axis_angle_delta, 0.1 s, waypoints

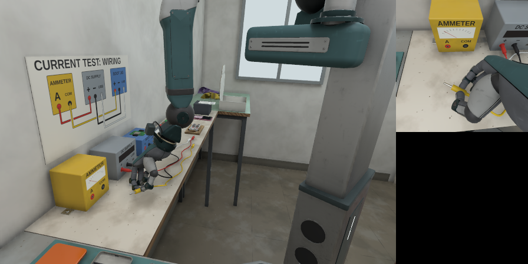R 246 436 46, -41 42 -81, 91 14 -39, 0, tips 18 35 106, 19 56 108, 7 44 64. Base. Camera -238 698 412, 68 -65 -33, -68 -73 4

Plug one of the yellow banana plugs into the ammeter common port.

position: 2.0 0.6 0.0; rotation: -0.18 0.49 -0.85 18.0; gripper: 0.0; thumb: 0.0 0.3 -0.1; index: 0.0 -0.3 -0.1; middle: 0.0 0.0 0.0
base: 0.1 0.0 0.0
